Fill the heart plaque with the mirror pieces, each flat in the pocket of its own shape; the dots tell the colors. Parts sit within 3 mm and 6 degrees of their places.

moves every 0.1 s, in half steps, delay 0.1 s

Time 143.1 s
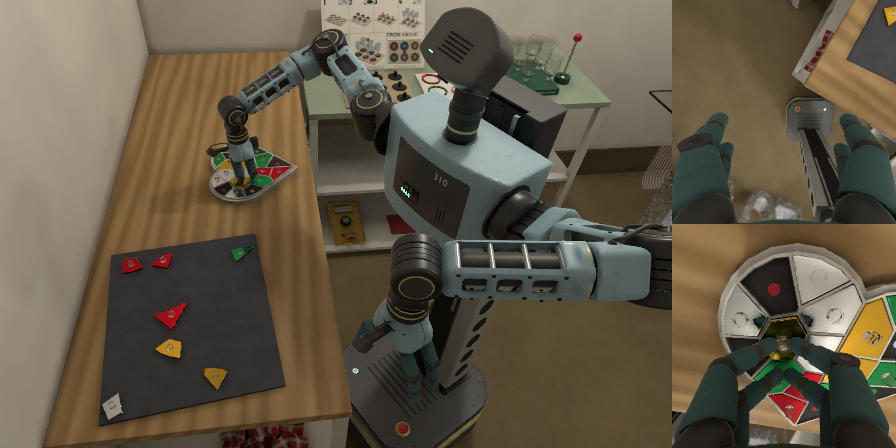C545 R441742542506600503459500591010t519486630i519513630m481507628r481493629e502655567 L530680356500600500441500581112t519566631i519434631m481434631r481566631e607619354

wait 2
Rt500506498i500491497m500497499r500503498
Rt500507498i500489496m500495498r500505498
Rt500508497i500487495m500494497r500507497
R502502500t500509496i500485493m500492496r500508496
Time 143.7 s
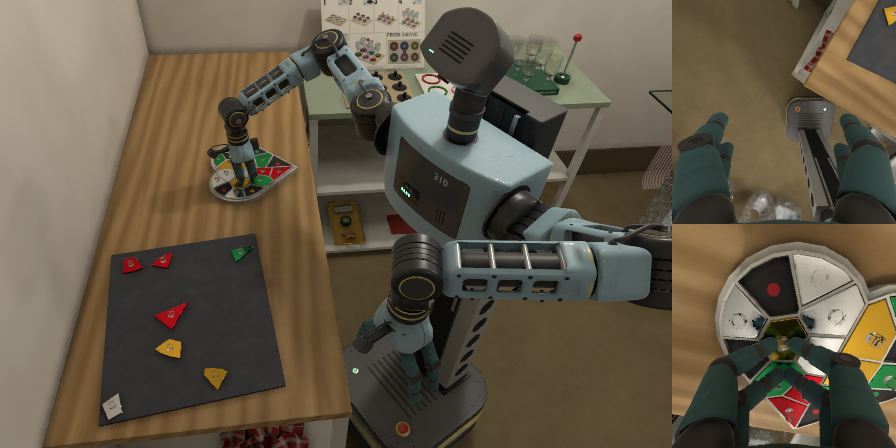C545 R441742542506600503459500591009t519487630i519512630m481506628r481494628e502655567 L530680356500600500441500581112t519566631i519434631m481434631r481566631e607619354

R502500500t500505498i500492497m500496498r500504498
R502498500t500499500i500501500m500501500r500499500
R502496500t500497500i500503500m500503500r500497500
R502492500t500496500i500504500m500505500r500495500
R502486500t500489500i500511500m500513501r500487501
R502478500t500488500i500513500m500517502r500483502
R502470496t500490501i500511501m500515503r500485503
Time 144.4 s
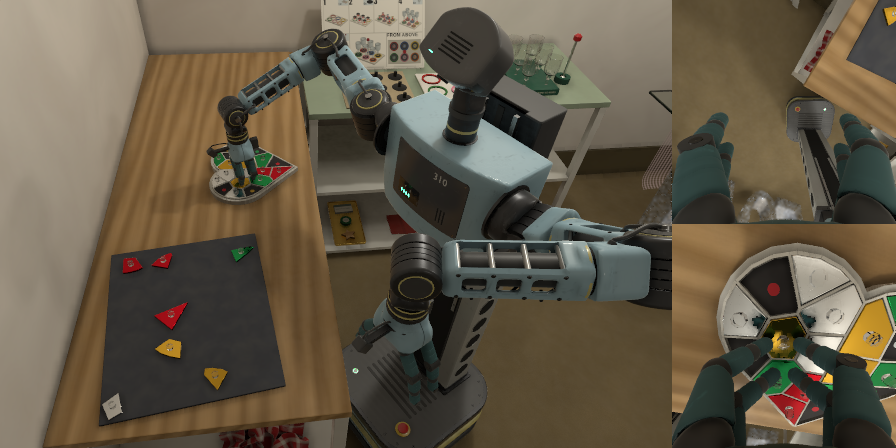C545 R441741542506600503459500591025t519479630i519520630m481515629r481485629e502655567 L530680356500600500441500581112t519566631i519434631m481434631r481566631e607619354

R502466492m500510502r500490502
R497466476500498500500m500506501r500494501
R493470452500496500500
R484478417500492500500
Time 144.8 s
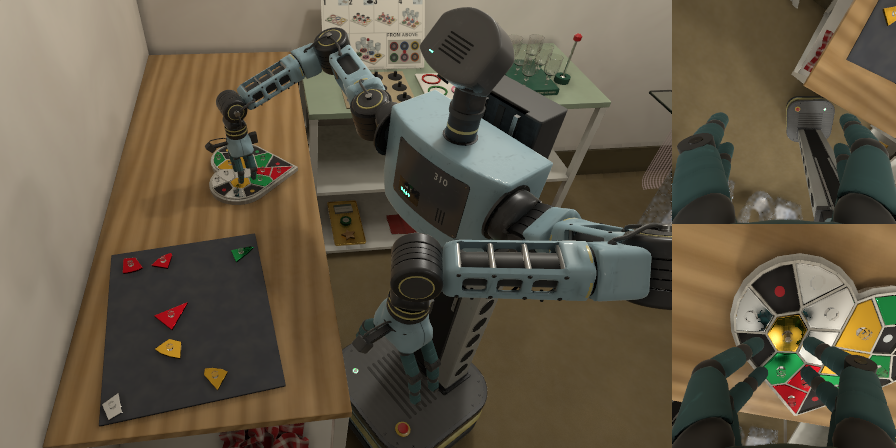C545 R440736540506600503458500591040t519472631i519528631m481527631r481473631e503654567 L530680356500600500441500581112t519566631i519434631m481434631r481566631e607619354

R480484385500488500500
R473490358500486500500
R472492342500484500500
R471494334500482500500
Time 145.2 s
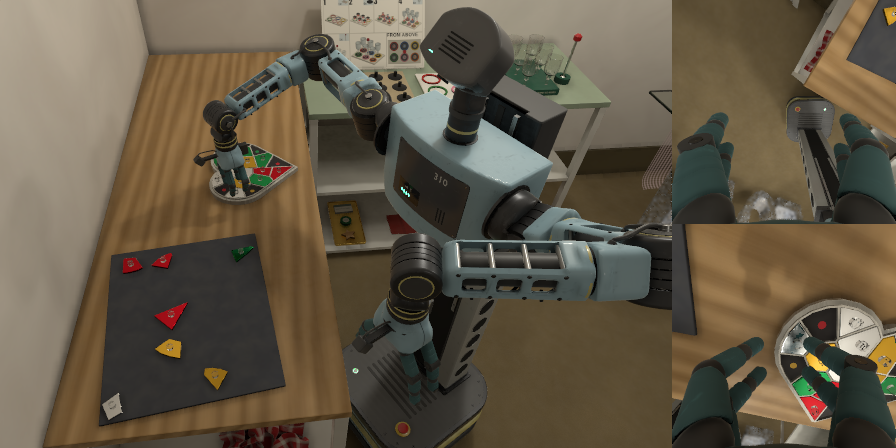C545 R435733516506600504451500587040t519472631i519528631m481528631r481472631e490659561 L530680356500600500441500581112t519566631i519434631m481434631r481566631e607619354

R471494332500482500500
R471496332500482500500
R471496332498484502500e410534391
R471496332498484502500
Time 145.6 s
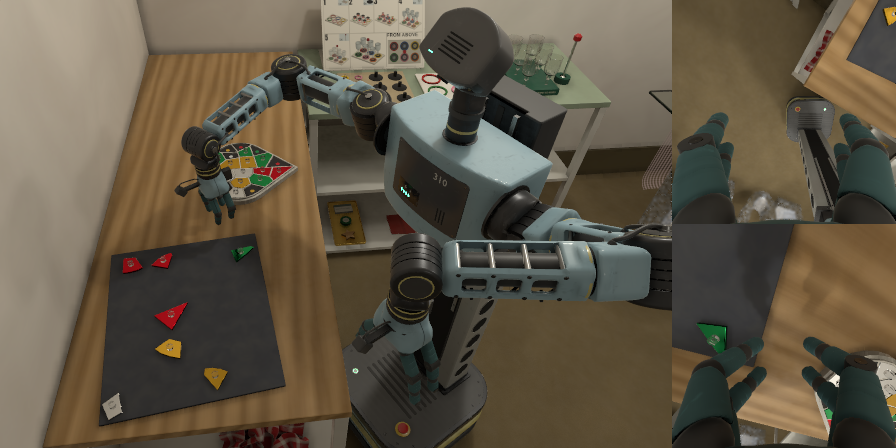C545 R430733487507600505442500581040t519472631i519528631m481528631r481472631e472666544 L530680356500600500441500581112t519566631i519434631m481434631r481566631e607619354

R469496332498482502500
R469498332500482502500
R469498332500482502500
R471506334498484502500
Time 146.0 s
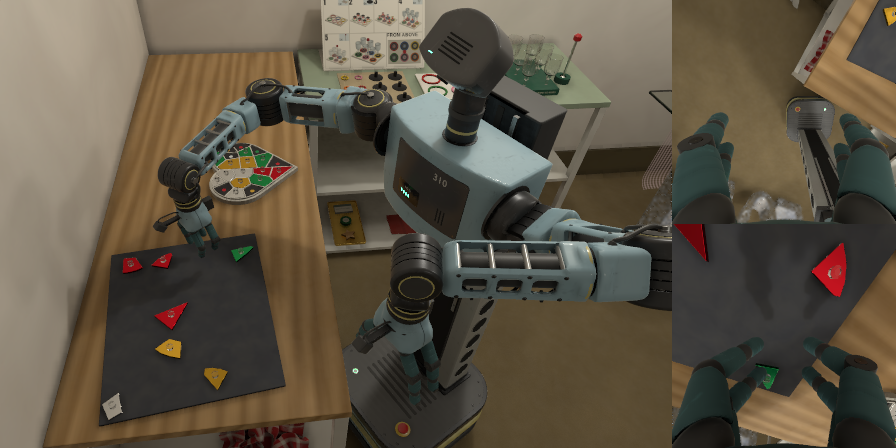C545 R424732461506600505435500576040t519472631i519528631m481528631r481472631e463669526 L530680356500600500441500581112t519566631i519434631m481434631r481566631e607619354

R470522340498484502500
R476532357498486504500
R478532383498488504500
R484526417498490504500
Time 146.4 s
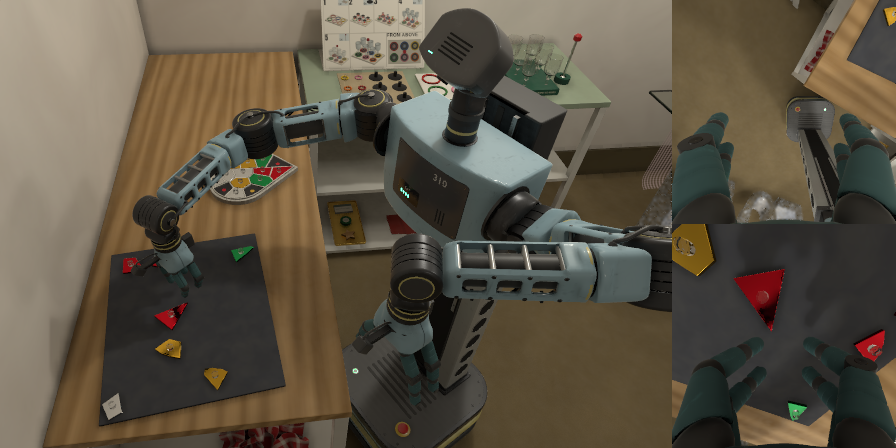C545 R419737432507600506428501569040t519471631i519528631m481528631r481472631e460673491 L530680356500600500441500581112t519566631i519434631m481434631r481566631e607619354

R491520451
R495516478
R496512494
R498508500
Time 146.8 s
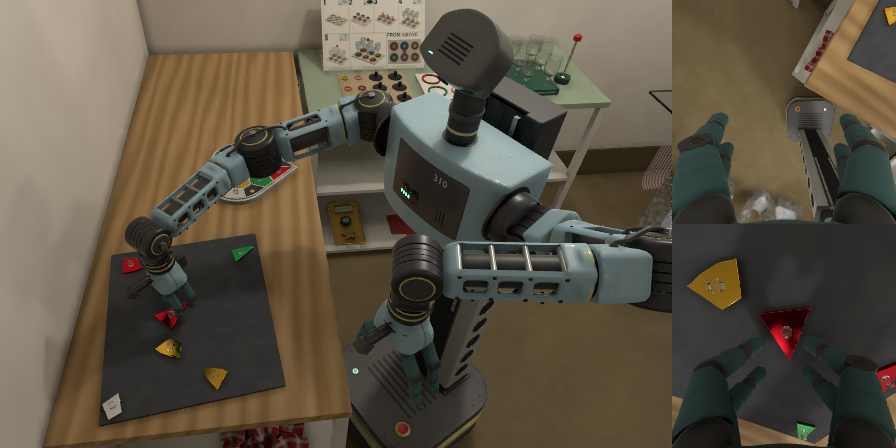C545 R418740425506600505426501567040t519472631i519528631m481528631r481472631e463674481 L530680356500600500441500581112t519566631i519434631m481434631r481566631e607619354

R500504502500500502500
hold
hold
hold
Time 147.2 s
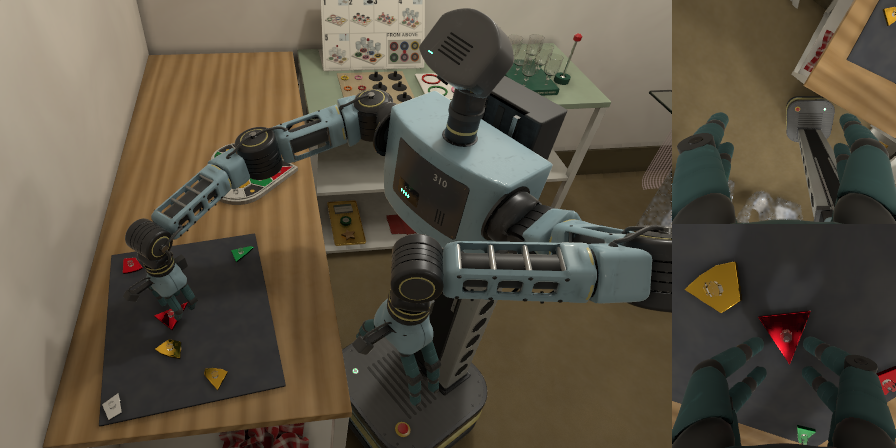C545 R417741425505600505426500567040t519472631i519528631m481528631r481472631e463674481 L530680356500600500441500581112t519566631i519434631m481434631r481566631e607619354

hold
hold
R502498504
R500498506
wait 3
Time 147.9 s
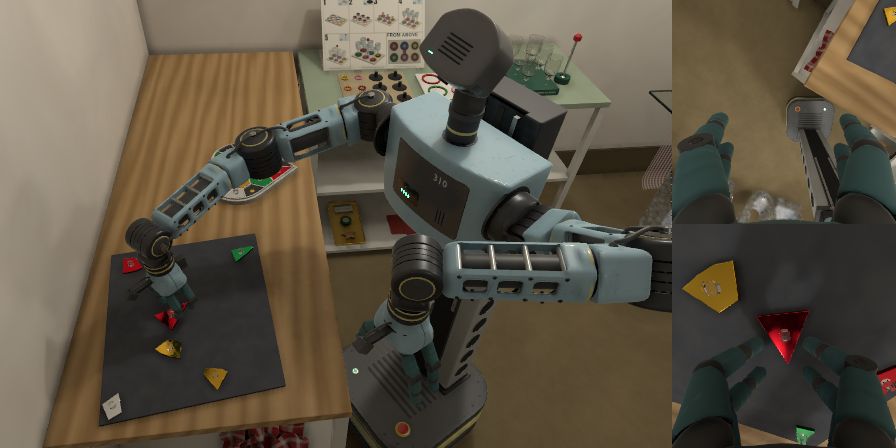C545 R417741425505600505426500567040t519472631i519528631m481528631r481472631e463674481 L530680356500600500441500581112t519566631i519434631m481434631r481566631e607619354

R502514502t500506500i500494500m500494500r500506500
R500526502t500512500i500488500m500488500r500512500
R500526502t500512500i500488500m500488500r500512500
R500516502t500512500i500487500m500488500r500512500
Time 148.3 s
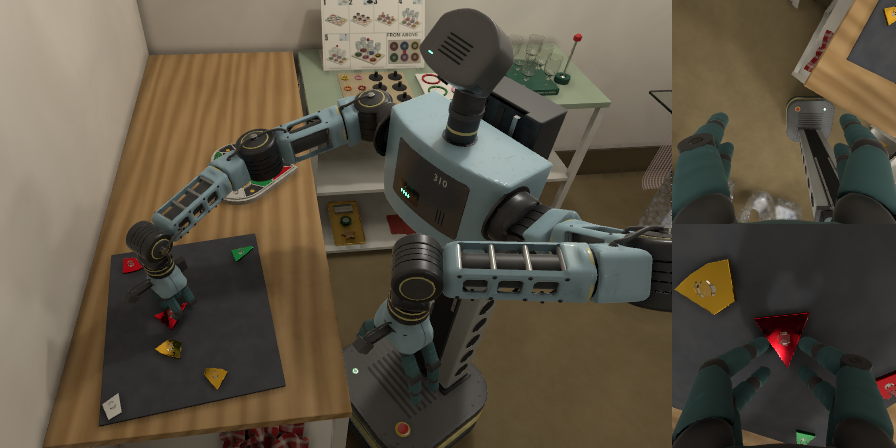C545 R417744425505600505426500567021t519481631i519519631m481519631r481481631e464676479 L530680356500600500441500581112t519566631i519434631m481434631r481566631e607619354

Rt500503499i500496499m500497499r500504499
Rt500507498i500490497m500490497r500510497
Rt500510495i500485493m500485493r500515493
Rt500512495i500482492m500483492r500517492
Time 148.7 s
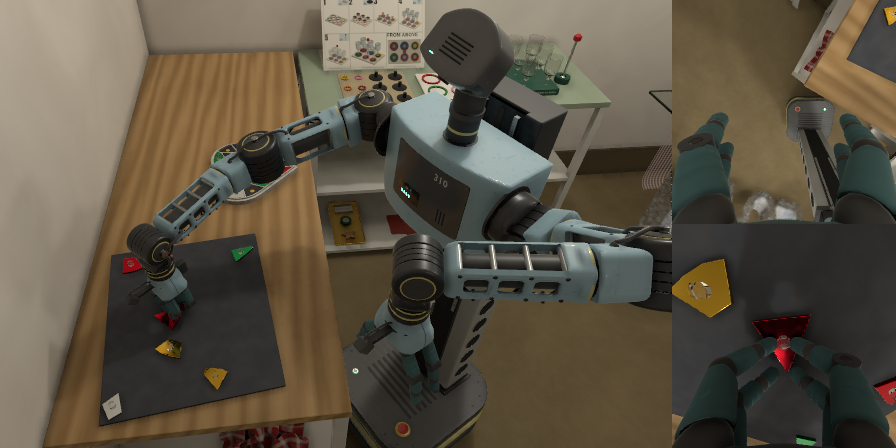C545 R417745425505600505426500567010t519486631i519513630m481511630r481489630e464676479 L531680356500600500441500581112t519566631i519434631m481434631r481566631e607619354

Rm500489494
Rt500512495i500483492m500490495
Rm500490496
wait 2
R502494504
R502486504
R504462508
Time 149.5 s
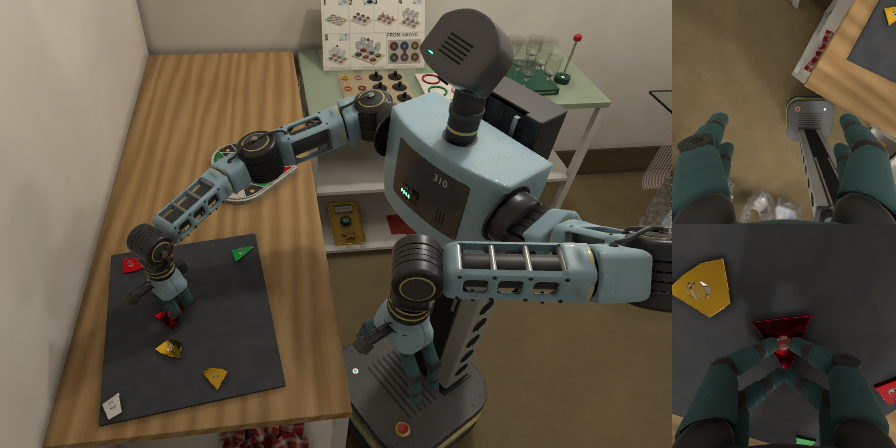C545 R417744425505600505426500567009t519487630i519512630m481506628r481494627e464676479 L530680356500600500441500581112t519566631i519434631m481434631r481566631e607619354

R507438514500502500500
R514428537500508500500
R525432563500516500500
R537440600500524498500
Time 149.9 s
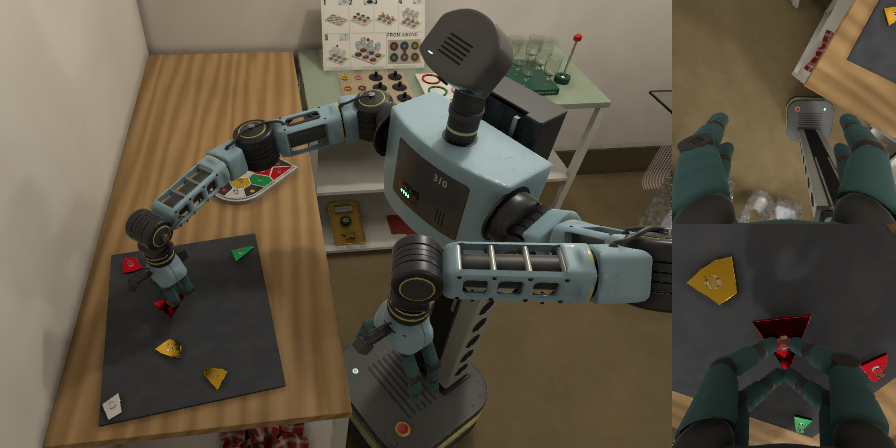C545 R418733430504600505429499570009t519487630i519512630m481506628r481494627e460671491 L530680356500600500441500581112t519566631i519434631m481434631r481566631e607619354

R549448629500530498500
R556454649500536498500
R560460659500538498500
R561468663500540496500
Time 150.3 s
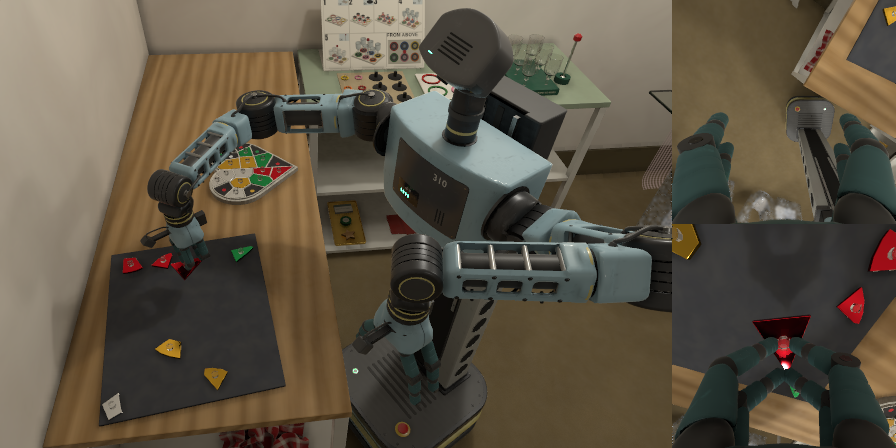C545 R425726450504600503441500581009t519487630i519512630m481506628r481494627e459669512 L530680356500600500441500581112t519566631i519434631m481434631r481566631e607619354

R561474665502540496500
R561480663502540496500
R561488663502540496500
R562494661500540496500
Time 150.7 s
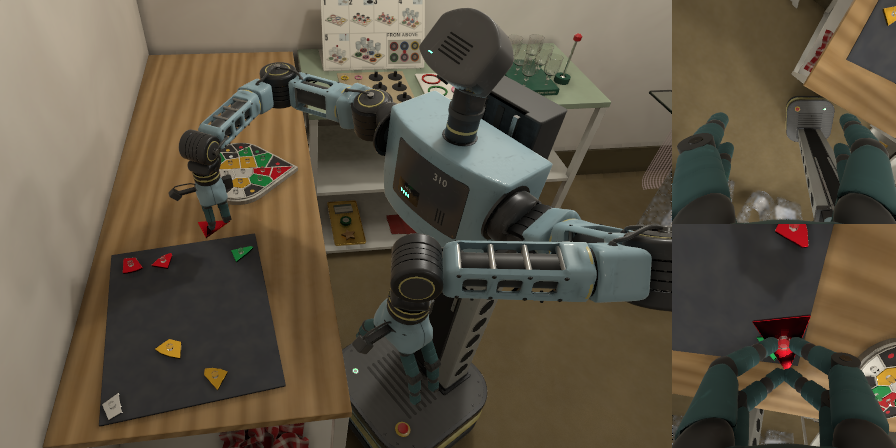C545 R437722482505600502464500593009t519487630i519512630m481506628r481494627e474664546 L530680356500600500441500581112t519566631i519434631m481434631r481566631e607619354

R562500661500540496500
R562506661502540496500e629464595
R559514663502540496500e638468579
R560520661502540498500e639470561
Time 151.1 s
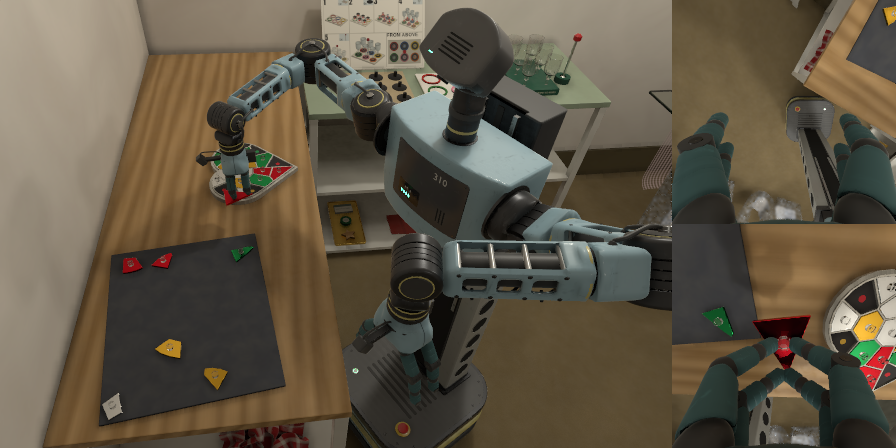C545 R446722506506600501484500599009t519487630i519512630m481506628r481494627e490658561 L530680356500600500441500581112t519566631i519434631m481434631r481566631e607619354

R560524661500540498500e640468545
R560526661500540498500e629474529
R558528661502540498500
R556534655502538500500
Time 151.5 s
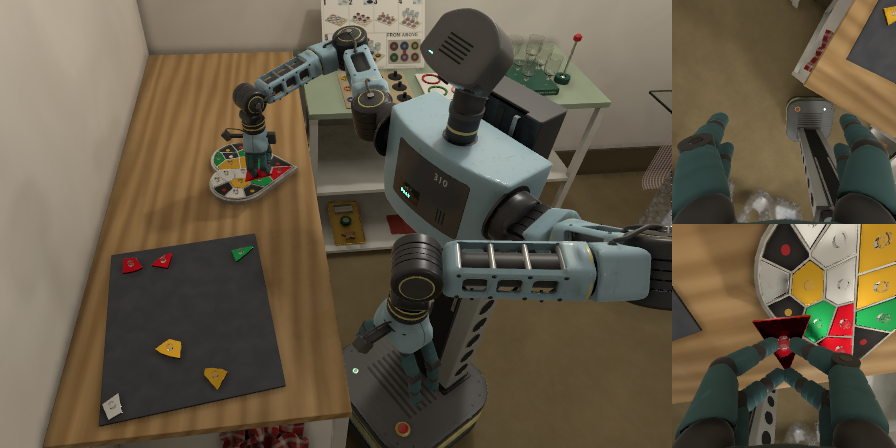C545 R456727534507600498509501600009t519487630i519512630m481506628r481494627e514653570 L530680356500600500441500581112t519566631i519434631m481434631r481566631e607620354

R552542647502536500500e580486500
R545546627502530500500e560498499
R537544600502524500500
R525536565502516500500
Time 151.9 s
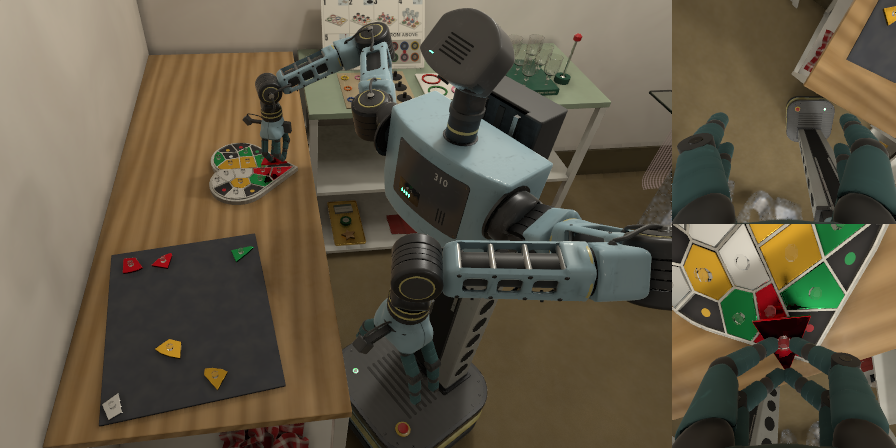C545 R464734558507600497529501596009t519487630i519512630m481506628r481494627e530651571 L530680356500600500441500581112t519566631i519434631m481434631r481566631e607619354

R514526537502510500500
R507518516
R504510506
R502506500
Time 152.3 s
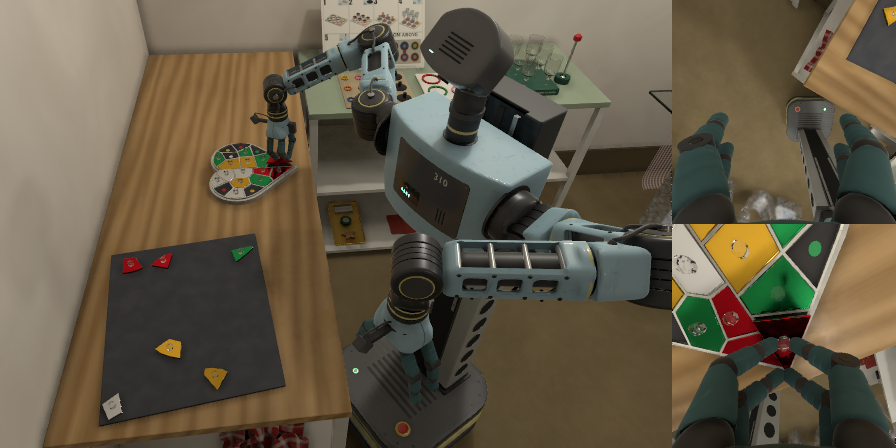C545 R466739565506600497534500594009t519487630i519512630m481506628r481494627e532652571 L530680356500600500441500581112t519566631i519434631m481434631r481566631e607619354

hold
hold
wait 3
R502498498
R502498496
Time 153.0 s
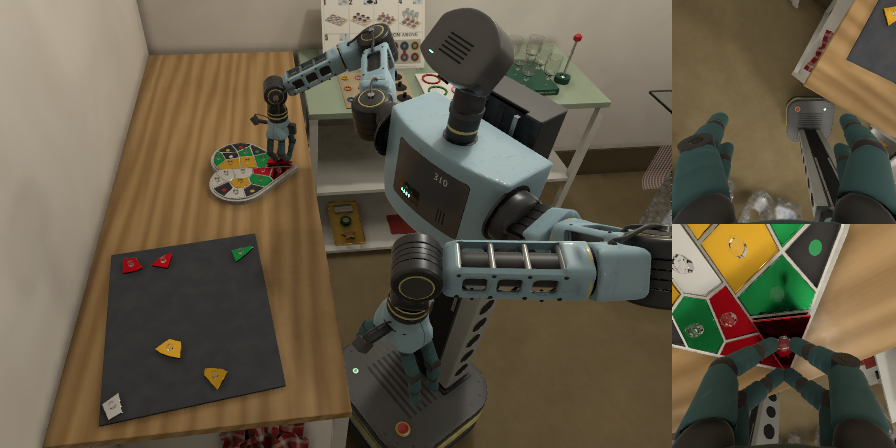C545 R466739565506600498534500594009t519487630i519512630m481506628r481494627e532652571 L530680356500600500441500581112t519566631i519434631m481434631r481566631e607619354

hold
hold
hold
R502504500
R502508500
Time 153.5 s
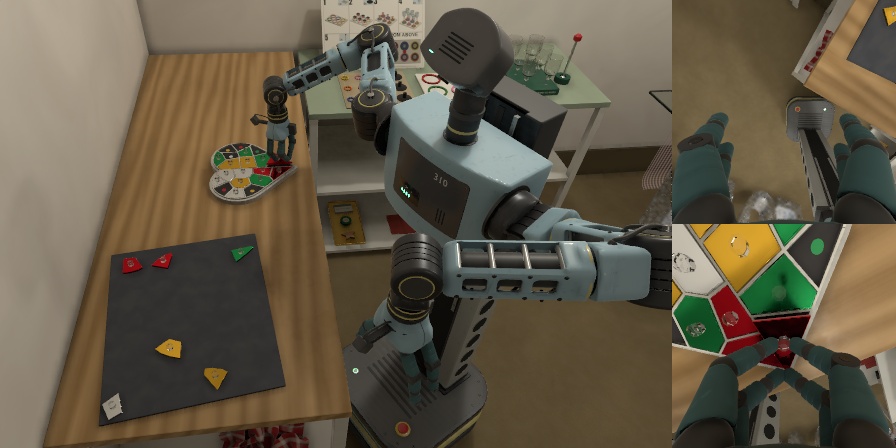C545 R466740564507600498534500594009t519487630i519512630m481506628r481494627e532652571 L530680356500600500441500581112t519566631i519434631m481434631r481566631e607619354

R502512500
R502512500
R502512500
R502510500
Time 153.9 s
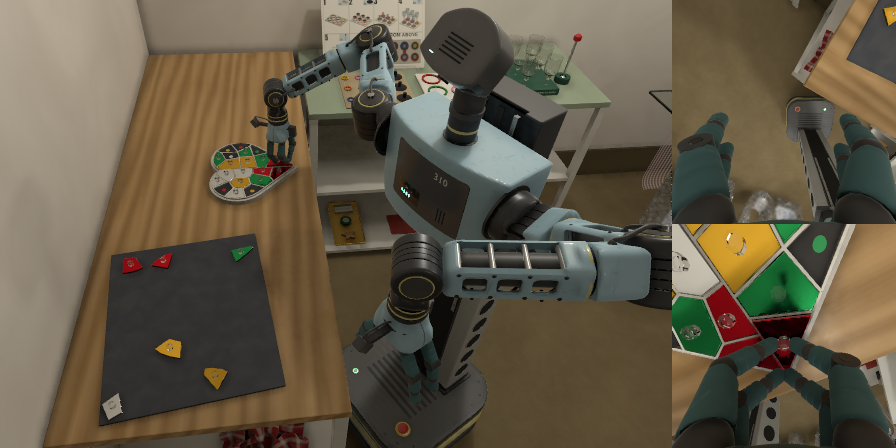C545 R466742564507600498534500594009t519487630i519512630m481506628r481494627e531652571 L530680356500600500441500581112t519566631i519434631m481434631r481566631e607619354

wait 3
R502500500t500506498i500491497m500495498r500505498
R502498500t499500500i500499500m500499500r500499500
R502494500t500498500i500502500m500502500r500498500
R502490500t500496500i500504500m500504500r500496500
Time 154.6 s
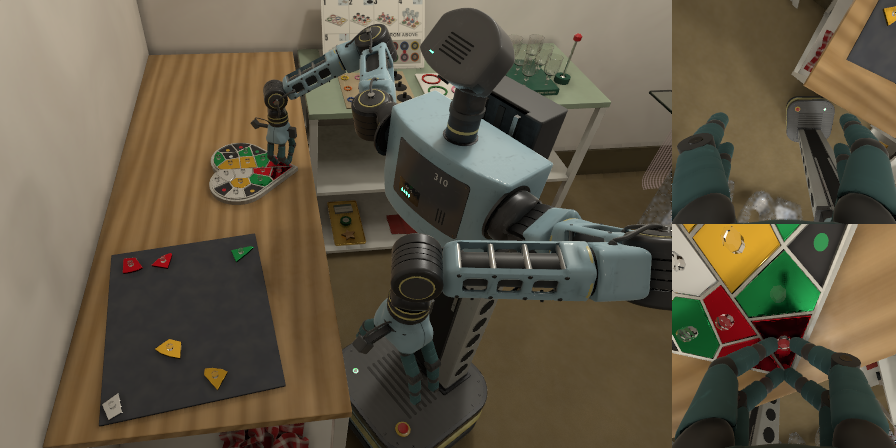C545 R466742564506600498534500594011t518486630i519513630m481506628r481493628e531652571 L530680356500600500441500581112t519566631i519434631m481434631r481566631e607619354

R502482500t500489500i500511500m500513501r500488501
R502474498t500485500i500515500m500518502r500483502
R500468494t500490500i500511500m500516502r500484502e510496499
R499466486500502500500m500511502r500489502e508496498
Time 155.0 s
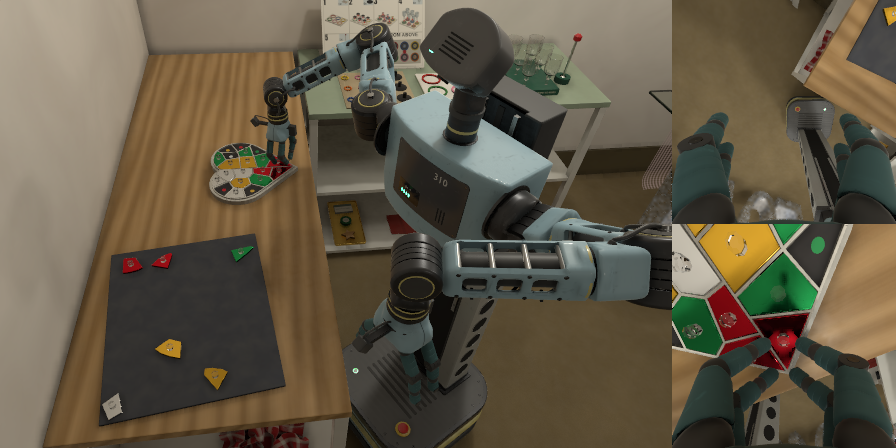C545 R467740565506600498534500594030t518476630i519522631m481517629r481483629e532651571 L530680356500600500441500581112t519566631i519434631m481434631r481566631e607619354

R496470466500510500500i500502500m500506501e504500500
R491474439500516500500t500500501r500497501
R485482405498526500500m500502500
R481486377498532500500r500499500
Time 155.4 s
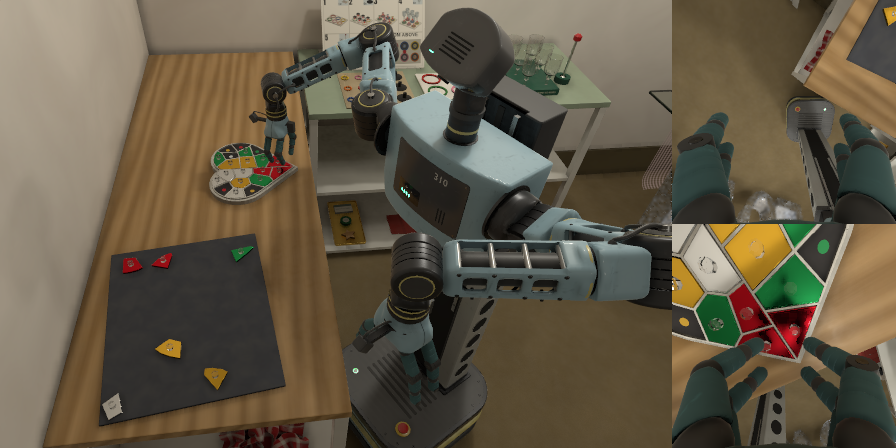C545 R465734557506600498540500592040t518472631i519528631m481527631r481473631e531651571 L530680356500600500441500581112t519566631i519434631m481434631r481566631e607619354

R476492357498538500500r500499500e434510500
R474494346500542500500e418516498
R472494342500542500500e406524495
R474496340498544500500e393528484
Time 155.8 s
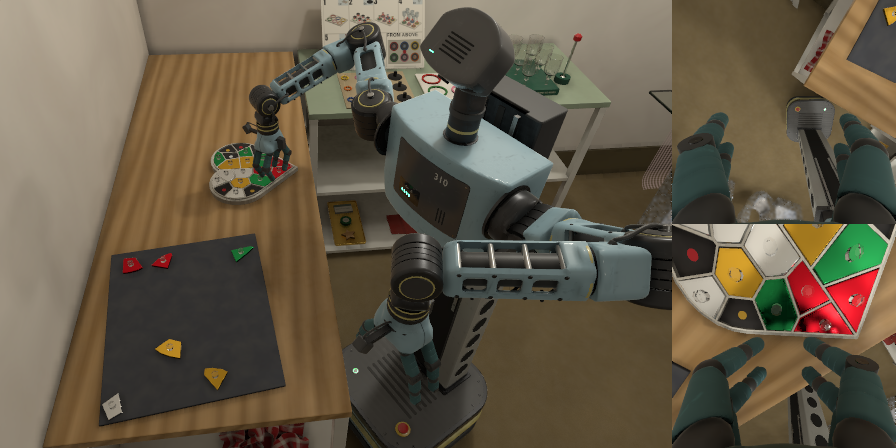C545 R461733533506600497560499580040t518472631i519528631m481528631r481472631e518653570 L530680356500600500441500581112t519566631i519434631m481434631r481566631e607619354

R472496340498544500500e381530474
R474498340498544500500e374532459
R472498342498542500500
R472500342498542502500
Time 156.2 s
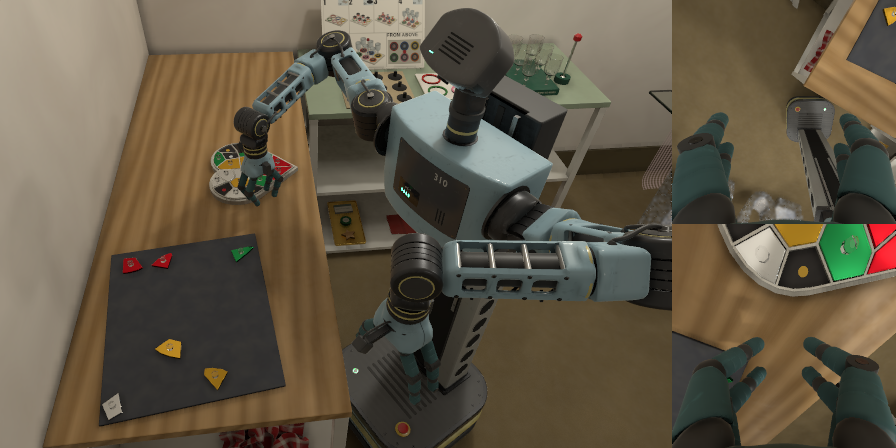C545 R456732509505600496576499564040t518472631i519528631m481528631r481472631e502657567 L530680356500600500441500581112t519566631i519434631m481434631r481566631e607619354

R474514346498542502500
R474528354498540502500
R479534377498534500500
R483530403498528502500
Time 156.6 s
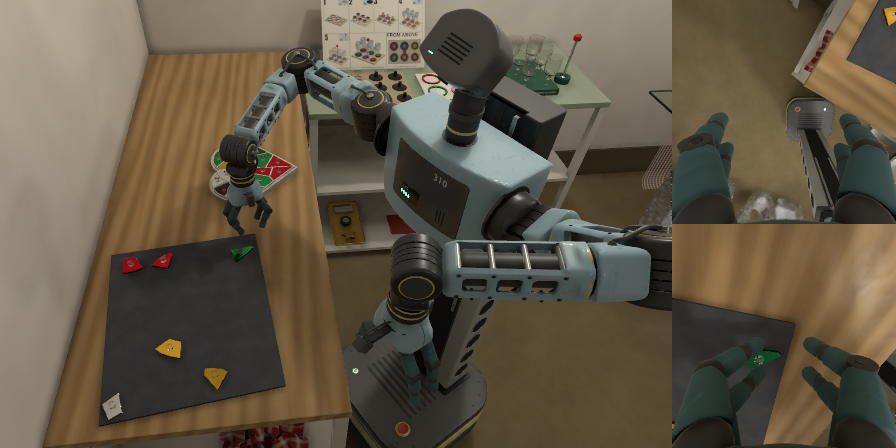C545 R451735482504600495590499544040t518472631i519528631m481528631r481472631e480663553 L530680356500600500441500581112t519566631i519434631m481434631r481566631e607620354

R491522437498518502500
R496518466498510502500e478506469
R499512486
R500510496
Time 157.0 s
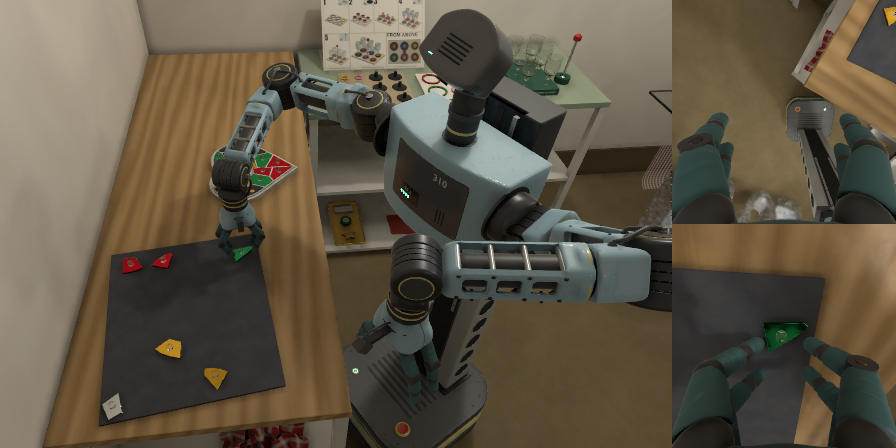C545 R448739469503600494595499532040t518472631i519528631m481528631r481472631e471667543 L530680356500600500441500581112t519566631i519434631m481434631r481566631e607620354

R500506500
hold
hold
hold
